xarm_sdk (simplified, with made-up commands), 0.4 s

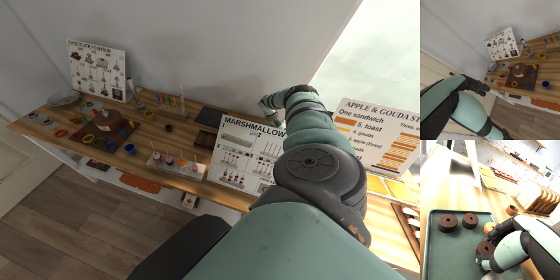R 261 -716 26, -4 -30 -95, -99 12 1, 19, tips 14 23 104, 18 54 106, 3 55 106. L 415 144 519, 0 0 -100, -100 0 0, 81, tips 13 10 103, 18 -89 104, 3 -90 105. Base. Head -39 47. Camera 108 -52 606, 46 -43 -78, -62 -78 6
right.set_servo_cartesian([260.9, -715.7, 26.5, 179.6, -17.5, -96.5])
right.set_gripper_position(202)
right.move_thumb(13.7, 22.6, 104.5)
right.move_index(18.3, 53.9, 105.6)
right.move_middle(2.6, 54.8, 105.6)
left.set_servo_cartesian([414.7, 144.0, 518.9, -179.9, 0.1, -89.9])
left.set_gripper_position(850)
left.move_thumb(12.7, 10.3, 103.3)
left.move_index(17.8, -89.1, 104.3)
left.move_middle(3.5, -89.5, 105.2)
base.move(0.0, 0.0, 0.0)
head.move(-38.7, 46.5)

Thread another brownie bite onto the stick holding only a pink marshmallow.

right.set_servo_cartesian([261.1, -714.7, 18.8, 179.8, -17.7, -96.4])
right.set_gripper_position(47)
right.move_thumb(13.6, 32.9, 102.1)
right.move_index(17.7, 48.5, 103.9)
right.move_middle(3.4, 49.5, 103.0)
left.set_servo_cartesian([414.2, 144.8, 519.0, -179.9, 0.0, -89.9])
base.move(-0.1, -0.2, 0.0)
